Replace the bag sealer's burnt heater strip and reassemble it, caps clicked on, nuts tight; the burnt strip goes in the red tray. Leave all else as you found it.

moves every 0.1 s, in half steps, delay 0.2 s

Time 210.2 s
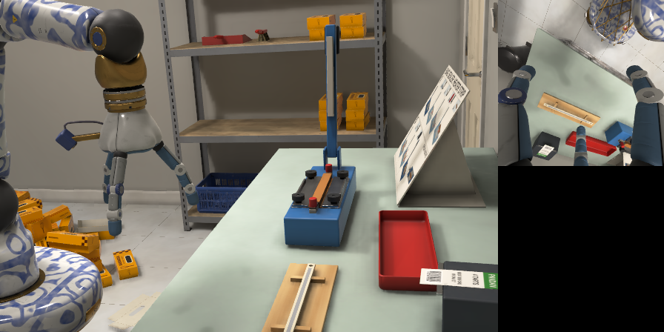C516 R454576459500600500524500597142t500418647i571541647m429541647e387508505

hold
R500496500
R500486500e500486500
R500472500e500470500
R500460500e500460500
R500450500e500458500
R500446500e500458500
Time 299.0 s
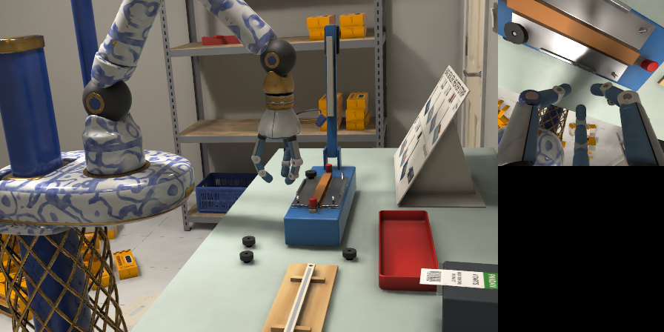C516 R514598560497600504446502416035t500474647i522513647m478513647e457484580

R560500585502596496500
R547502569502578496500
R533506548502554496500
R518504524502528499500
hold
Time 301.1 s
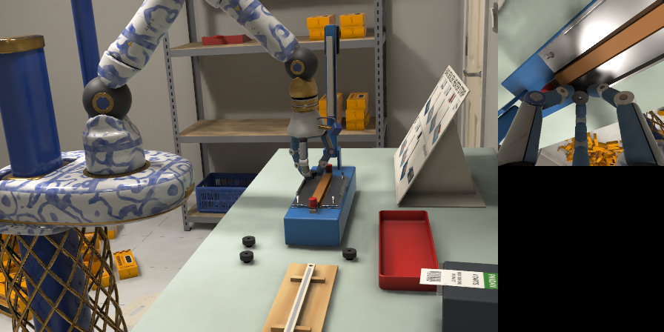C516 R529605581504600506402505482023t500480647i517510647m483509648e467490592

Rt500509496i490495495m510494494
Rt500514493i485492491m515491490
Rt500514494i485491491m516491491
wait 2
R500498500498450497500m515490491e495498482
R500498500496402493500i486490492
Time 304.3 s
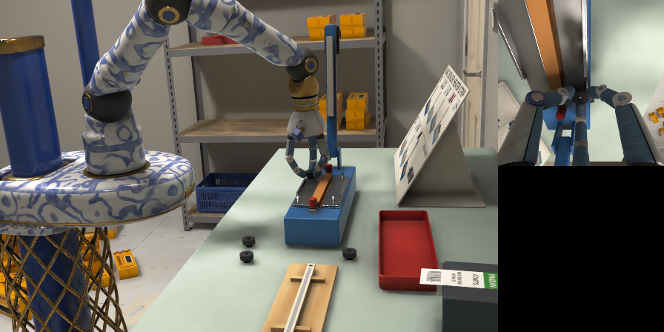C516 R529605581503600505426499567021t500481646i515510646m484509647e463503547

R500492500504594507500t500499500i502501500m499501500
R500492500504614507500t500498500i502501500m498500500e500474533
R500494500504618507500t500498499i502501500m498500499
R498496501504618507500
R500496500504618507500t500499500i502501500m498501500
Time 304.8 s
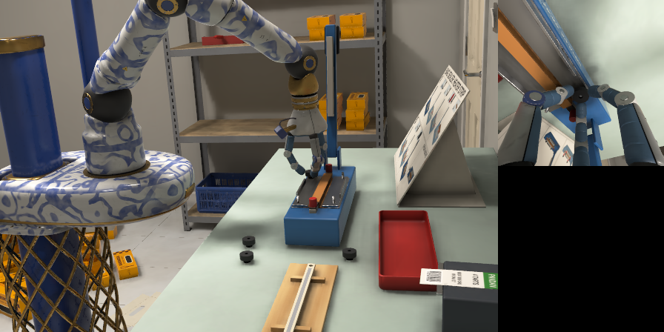C516 R529603581504600505496495600027t500478646i518511646m482511647e462498554

R500498500504618507500
R500500500504618507500
R500500500504618507500t500499501i501500500
R500498500504616507500e502490529
R500498500504618507500
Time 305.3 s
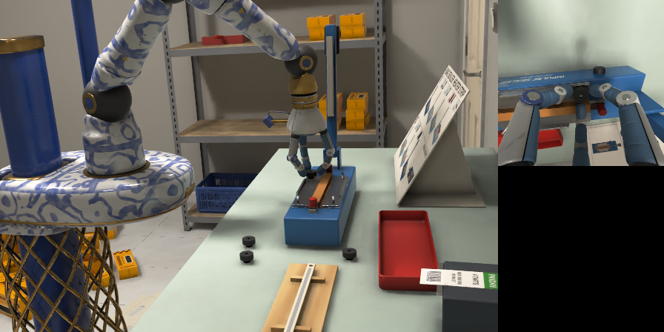C516 R529603581504600505588494547030t500477646i520512646m480512647e463492565

R499500498504618507500
R500500500504618507500
R500498500504618507500
R500498500504618507500
R500500500504616507500
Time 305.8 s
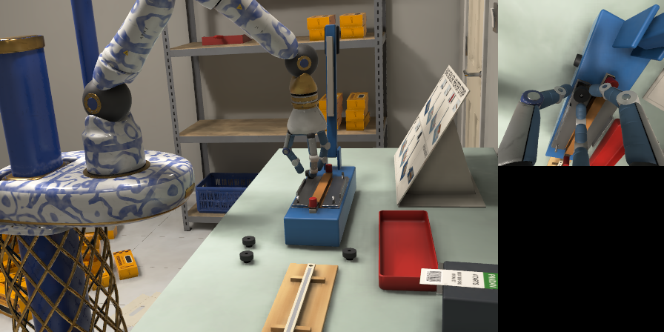C516 R529603581503600505580500440031t500476647i520512646m480512647e464490574

R500500500504618507500
R500500500504618507500
R500502500504618507500e502498525
R499506498504618507500t500503500i498499500m503498500
R499508498504616507500t500505500i496498500m505497500
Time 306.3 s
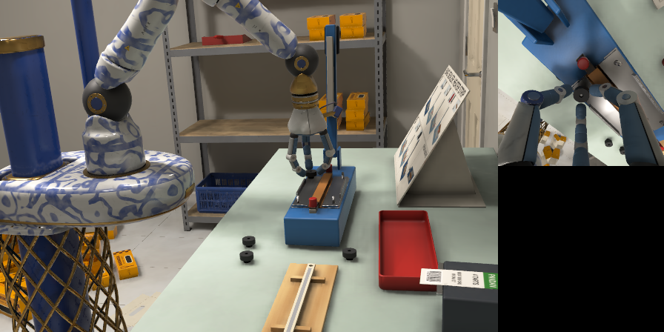C516 R529603581504600506481507402031t500476647i520512646m480512647e465489582

R498506501502608506500t500505500
R499504503501568504500t500506500i496498501m505497500
R500502500501524502500t500500499i496497500m501499499
R501500497500504500500t500504498i496497498m505496497
Rt500509496i490494494m511493494
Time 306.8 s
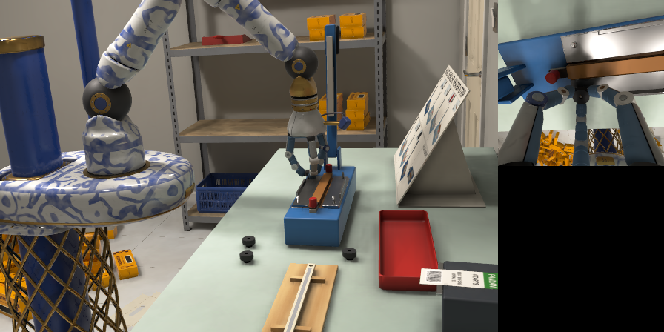C516 R529604581504600506419507441023t500480647i517510648m484510647e466489588

Rt500515494i485492491m517490491
R500500500500490500500i485492491m517490490
R500500500498450497500
R500498500497406495500t500513494i486491492
R500498500496386493500m516490491
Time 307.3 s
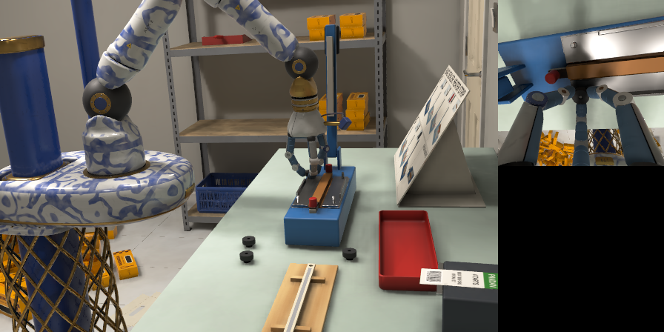C516 R529605581504600506430507429020t500482647i515510646m485509646e466489587

R500500500496384493500i487490492
R500498500496382493500e494502461
R500498500496382493500
R498498501497384492500
R498500501497382492500
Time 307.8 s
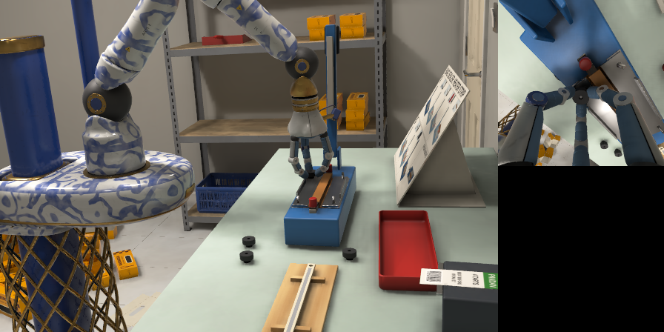C516 R529604580504600505532504405020t500482646i515510646m485509646e465490578

R498500501496382493500
R498498501496382493500i486488491
R498500501496382493500
R498500501496382493500
R498500501497382495500e498514456
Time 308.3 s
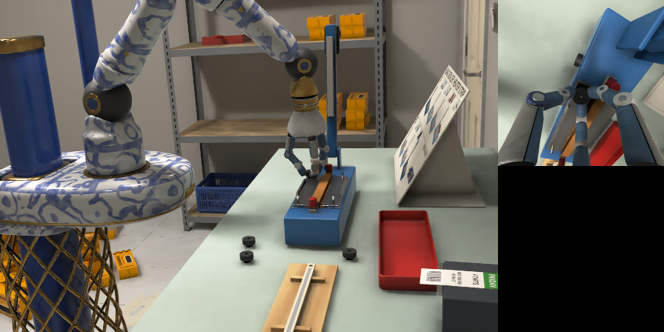C516 R529605580504600505599497486020t500482646i515511646m485510646e464491570

R498500501497382495500
R498500501496382493500
R497500502496382493500
R497500502498382494500
R497500499498382494500
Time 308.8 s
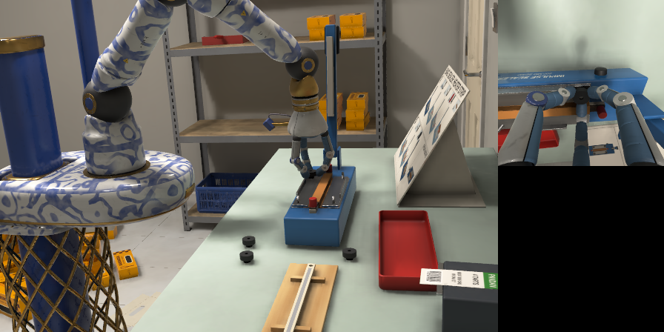C516 R529605581504600505555494583020t500482646i515510646m485510647e463495560

R497500499496384493500e498526456
R498500501496384493500
R497500499496382493500
R497500499497390495500t500509496i490491494m513492493
R498498501498430497500t500503499i497497498m505497498
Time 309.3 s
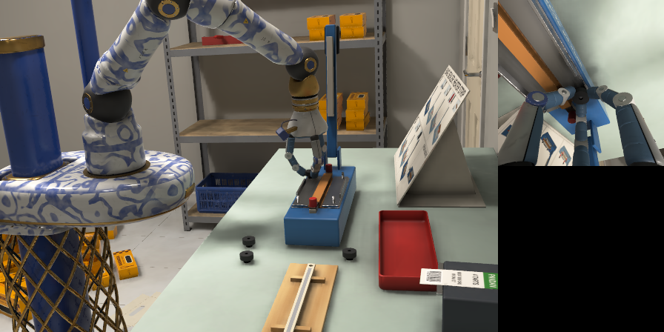C516 R529605581504600505459497591020t500482646i514510646m484509647e463500551

R500498500500482500500t500500499i501500500m500501500
R500496500502544503500t500499500i501501500m499501500
R497492499503594505500t500499500i502501500m499501500
R498492501503614505500t500498500i502501500m498500499
R500494500504618507500t500498499i502502500m497501499e497474533
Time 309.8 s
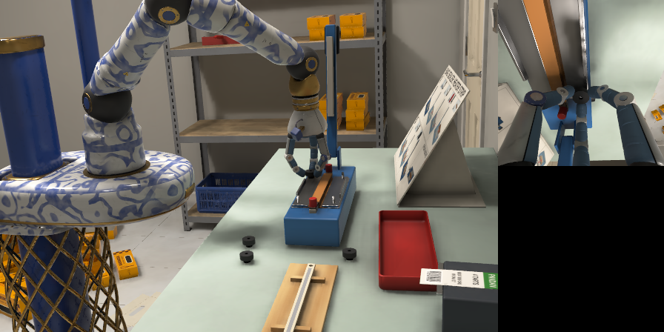C516 R529604581503600505453497588025t500479647i516511646m483511647e462501550

R500496500506618506500i502501500
R500498500504620507500t500499500
R500498500504618507500i502500500
R500498500504618507500t500499501i502499500
R500500500504618507500
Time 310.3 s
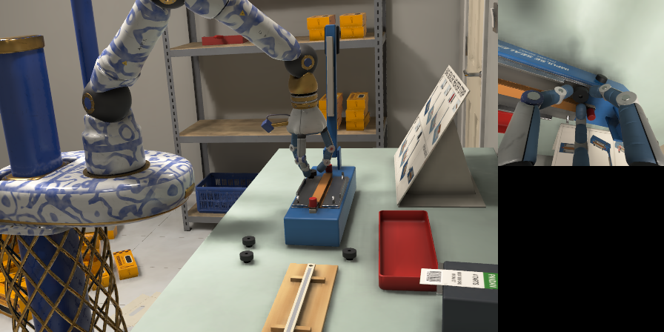C516 R529603581504600505559494580030t500477646i519513646m480512647e462494560

R500500500504618507500
R500500500504618507500e502490529
R500498500504616507500
R500498500504618507500
R500500500504618507500
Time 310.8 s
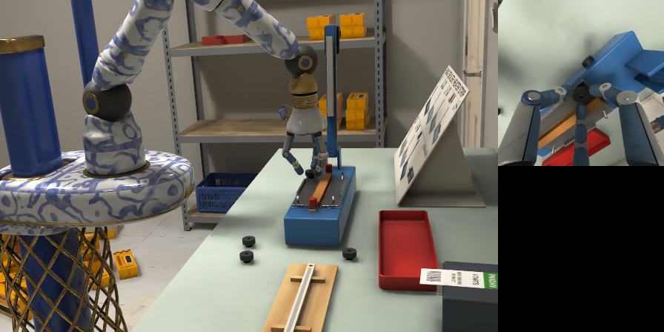C516 R529603581504600505598497481031t500476647i520512646m480512647e463491570

R500500500504616507500
R500500500504616507500
R500498500504618507500
R499498498504618507500
R499500498504618507500e502498525
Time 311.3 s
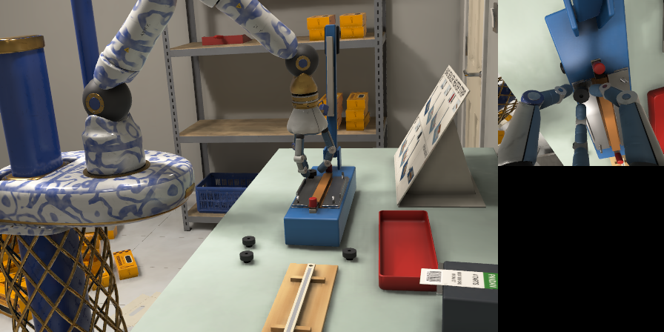C516 R529603581504600506526505404031t500476647i520512646m480512647e464489579

R500502500504618507500
R500502500503616508500
R498504501503616508500t500503500i498499500m502499500
R498508501504618507500t500505500i496498500m504498500
R500508500503610505500t500505500
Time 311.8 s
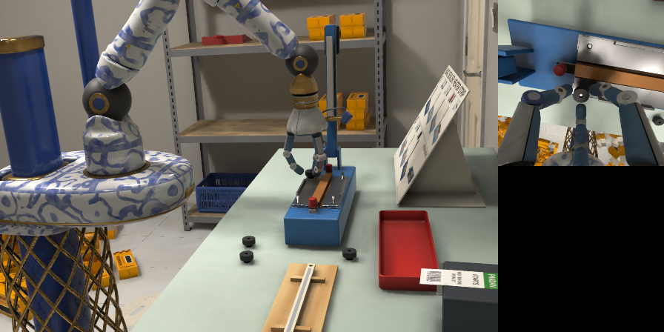C516 R529603581503600506425507434030t500477647i520512646m480512647e465489587

R500504500501568504500t500501500i496498500m504497500
Ri501500500m504497500
R500500500500502500500m502499500
Rt500507497i493497497m505497497
R500500500500492500500t500510496i489494495m508495495
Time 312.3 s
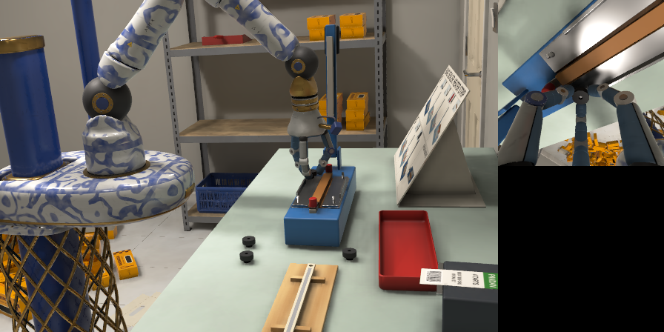C516 R529604581504600506402505482024t500479647i519510647m484509647e466489592

R500500500498450497500t500508497i492496497m506496496
R500498500497406495500t500508497i491495496m508495496e494498468
R500498500496386493500t500509496i490493495m510494495
R500498500496382493500t500510496i489492494m511493494
R500498500496384493500t500511495i487491493m513492493
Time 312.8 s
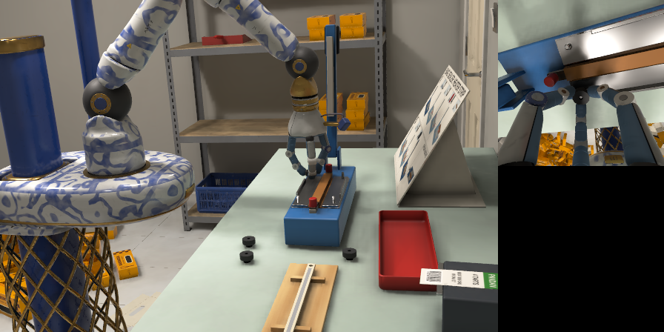C516 R529604581504600505429506430021t500482646i516510646m484509646e466489586

R500500500497382492500t500513494i486490492m515492492
R498498501497382492500i485489492m516491492
R498498501496382493500
R500498500496382493500i485489491
R500498500496382493500e497506459
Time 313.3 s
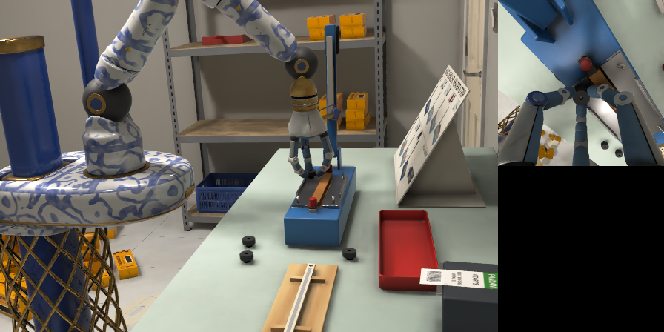C516 R529604581504600505531504405020t500482646i517510646m485509646e465490579

R500500500496382493500
R500500500497384495500
R498498501497384495500
R498500501497382492500
R498500501497382492500
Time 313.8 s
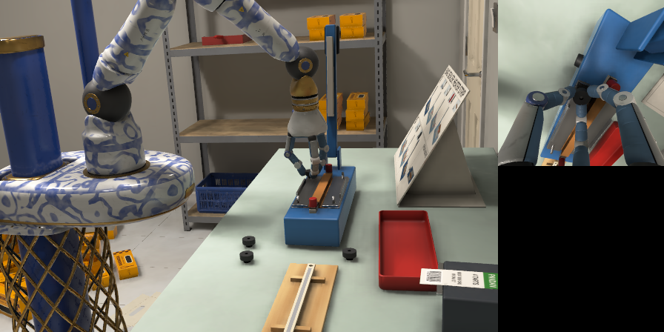C516 R529604581503600505599498486020t500483646i517510646m485510646e464492569

R500498500496382493500
R501500502496382493500
R498500501497382495500e497520454
R498500501497382495500
R498500501497382492500
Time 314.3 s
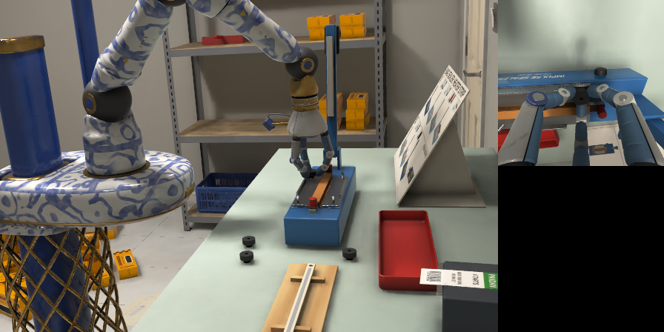C516 R529604581503600505555494583020t500483646i516510646m484509647e463496559

R498500501497382492500
R498500501496384493500m516490490
R498500501496382493500e500532460
R498500501497390495500t500509497i489491494m513493493
R500498500498430497500t500503498i496497498m504498498
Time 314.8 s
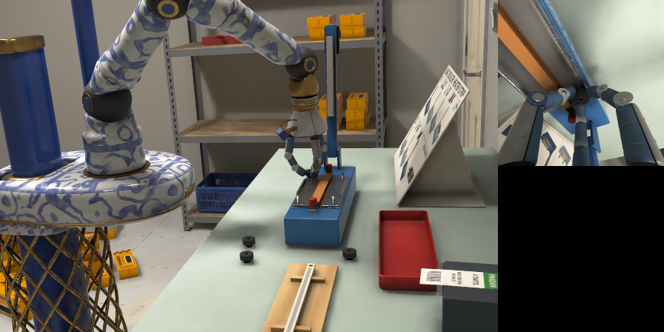C516 R529604581504600505449497586020t500482646i516509646m484509646e462502548

R500498500499482498500t500500499i500501500m500501500
R498496501502544503500t500499499i501501500m499501500
R498492501504594507500t500499500i502501500m498501500
R500490500504616507500t500499500i502501500m498501500
R500492500504618507500t500498500m498501500e497472535
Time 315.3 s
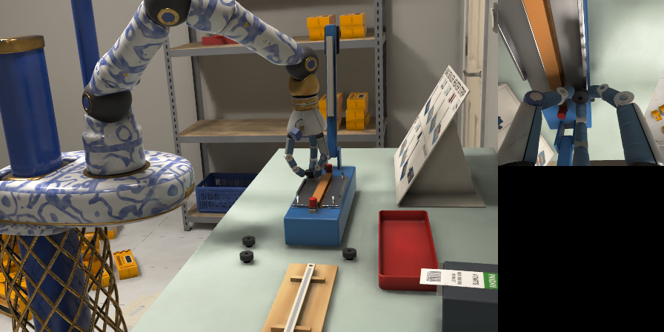C516 R529604581503600505453497588025t500479646i517510646m482511647e462502549

R500496500504618507500e499476534
R500500500504618507500m498501500
R500500500504618507500t500499500i501501500
R500500500504618507500
R500500500504618507500i501501500
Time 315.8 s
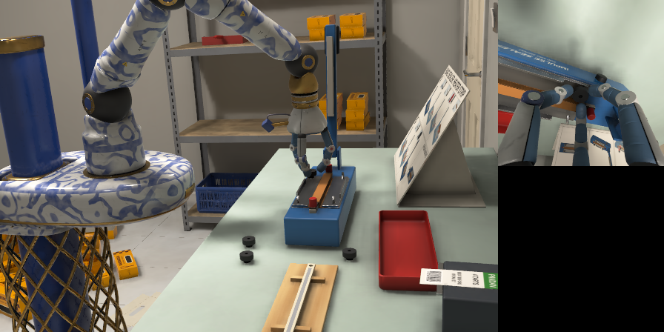C516 R529603581504600506559493580029t500477646i519511646m480512647e462495559

R500500500504618507500i501500500
R500500500504616507500e502490529
R499498498504618507500
R499498498504618507500t500499500
R500500500504618507500
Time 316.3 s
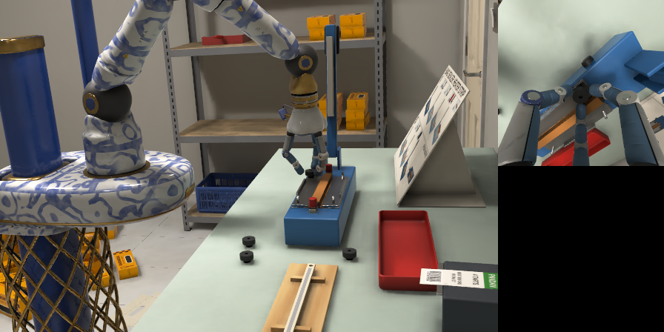C516 R529603581504600506598497481031t500477646i520512646m479512647e463491569

R500500500504618507500
R500500500504618507500
R500498500504618507500
R500500500504618507500
R500504500504618507500e505498526
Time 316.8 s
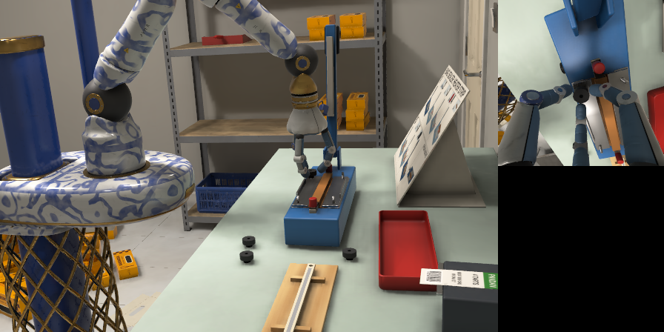C516 R529603581504600506526505404032t500476646i520512646m479512647e464489579

R500506500504616507500t500502500i498499500m503498499
R500508500504616507500t500504500i496498500m505497499
R498508501504610507500m505497500
R498504501501570504500t500504500i496498500m504498500
Rt500504500i500501500m499500500
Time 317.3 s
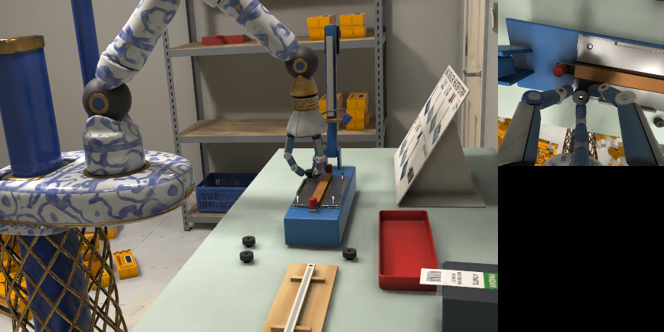C516 R529604581504600506426507433025t500479646i518510647m483510646e466489586

R500500500500502500500t500501500i499499499m501499499
Rt500504498i492495496m508495496
Rt500509496i486492493m514491493
Rt500512494i483491491m517490491
Ri485491492m515490492
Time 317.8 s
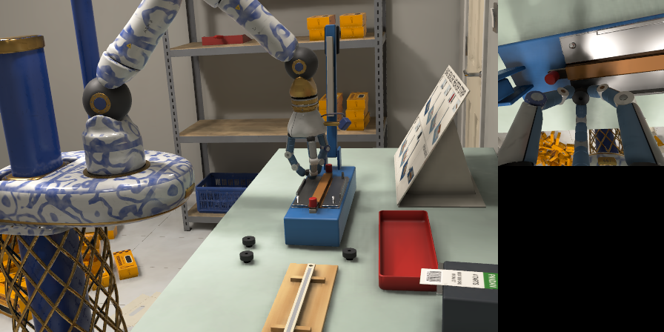C516 R529605581504600506419506441021t500481646i516509646m485509646e466489587

R502500499499474498500
R500498500497426495500
R500498500496394493500
R500500500496384493500e497502462
R501500502496382493500
R501498502496382493500
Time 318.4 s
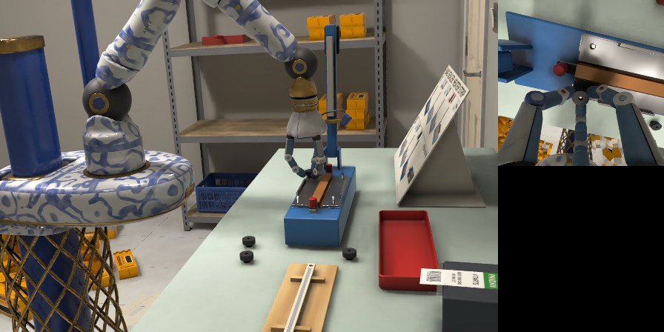C516 R529605581504600505465506406020t500481646i515510646m485509646e465489582

R498498501496382493500
R498500501497382495500
R498500501497382495500
R499500503497382492500i486488491
R498500501497384492500e495510460
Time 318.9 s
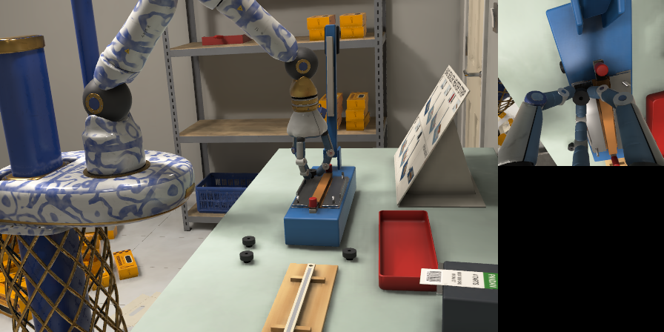C516 R529605580503600505569501428020t500482645i515510646m485509646e465491573

R498500501496382493500
R498500501496382493500
R498500501497382495500
R498500501497384495500m516491491
R498500501496382493500e496520457
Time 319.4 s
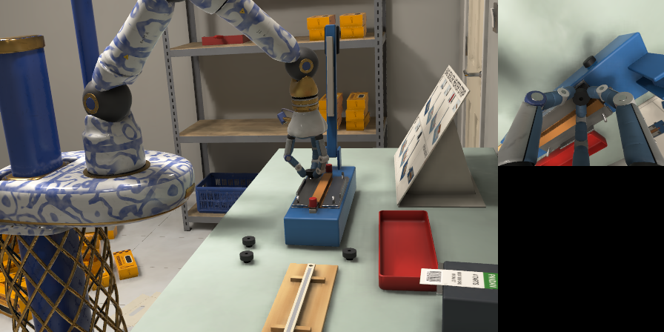C516 R530605581504600505595495531020t500482645i515510646m485509646e464494564

R498500501497382492500
R498500501497382495500
R498502501496384493500
R498502501496382493500
R497500499496384493500
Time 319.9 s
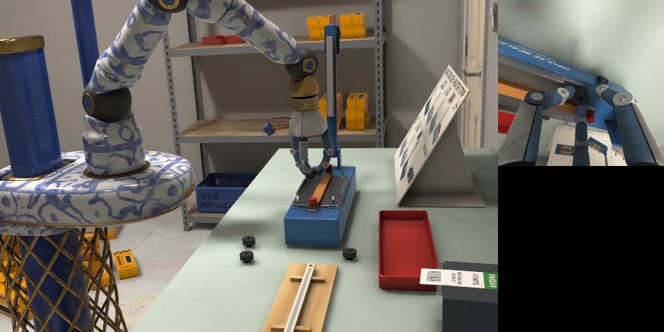C516 R529605581503600505524494597020t500481645i516509646m485509646e463498555

R499498498496382493500i487490492m515491492e499532458
R500498500496382493500
R500496500496384493500
R500496500497410495500
R499498498499456498500
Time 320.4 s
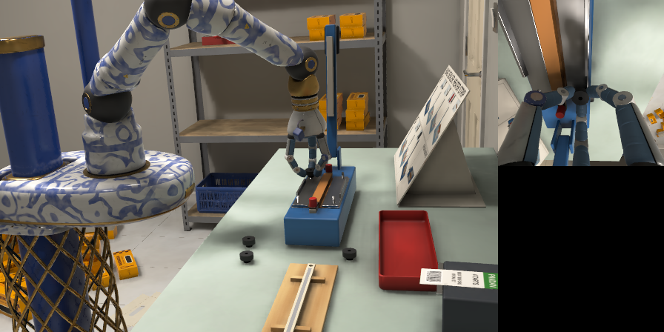C516 R529604581504600505417500555020t500481646i516508646m486509646e462507543

R500500500i486491492m513490492
Rt500510496i488493494m511491494
Rt500508497i490494495m508493495
hold
Ri491493495
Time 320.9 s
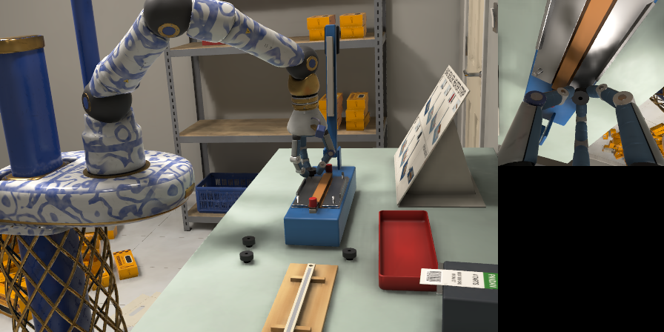C516 R529604581503600505404502528020t500481646i516509646m486509646e462508541

R500502500
hold
hold
hold
R495476503500514500500i492494496m508494496
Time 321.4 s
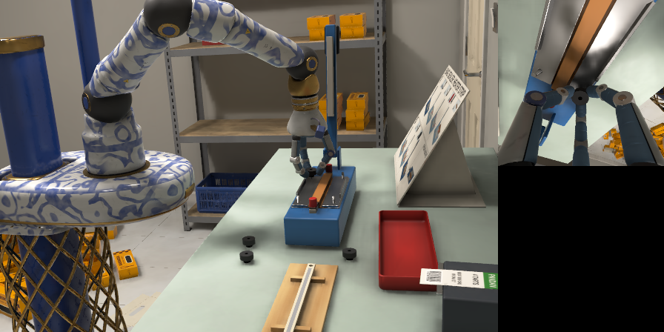C516 R529604581503600506404502528021t500480646i516509646m485509646e463509541

R485458510500532500500t500507497i493495497m507494497
R466466522498564501500e472448530
R451488532498596501500t500508497i492494496m508494496e472438549
R446498535498612501500t500509496i491493495m509493495e475434564
R446498535499614503500m510493495
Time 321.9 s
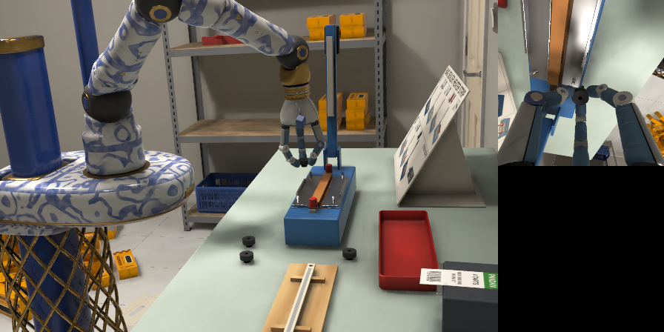C516 R523598585505600502427502569021t500480646i516509646m485508646e457498548

R445498536501614502500m509493495
R445500536501614502500
R446500535501614502500
R450502533501616502500
R453512531501614502500
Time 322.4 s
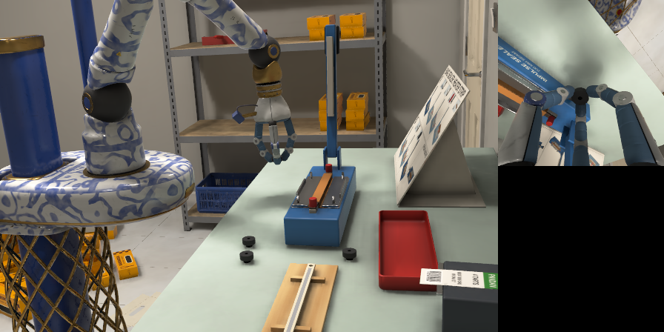C516 R508598595505600496526502596021t500480646i516508646m485508646e450483569

R458524527501612502500
R466546522501614502500e523506528
R477566515501612502500
R488580508501604502500
R497582502500590500500
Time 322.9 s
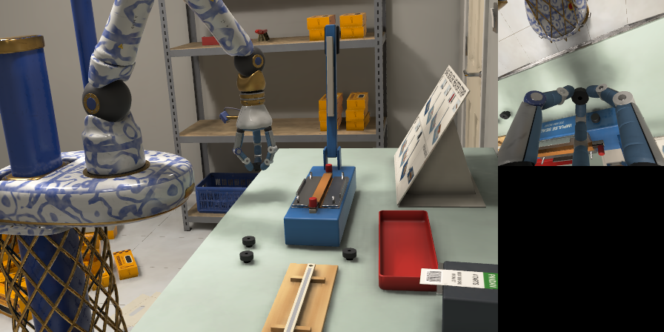C516 R498608601499600495597502523021t500480646i516508646m485508646e454482580

R500564500499560498500i492494496
R499540498499530498500t500506497i494496497m506495496
R499518498501512497500t500502499i498498499m502498499
Rt500499500i501500500m499500500
Rt500499500i501501500m499501500
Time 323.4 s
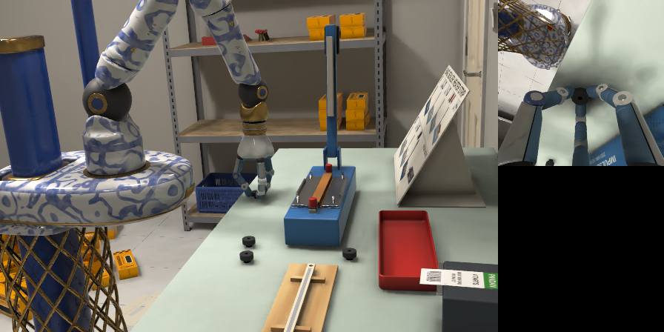C516 R497623601497600496597502474021t500480646i516509646m485508646e465489585

Rt500498500i502501500m498501500
Rt500498500i502501500m498501500
Rt500496500i503502500m497502500
Rt500497500i503502500m496503500
Ri503502500m496502500
Rm497502500
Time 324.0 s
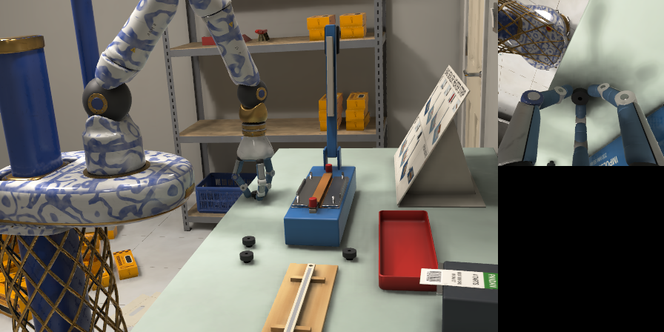C516 R497623601498600496597501474029t500476646i519510646m481510646e465489585

hold
hold
R500474500t500502500i498500500m502499500
R500444500t500504500i496498500m504498500
R501420497
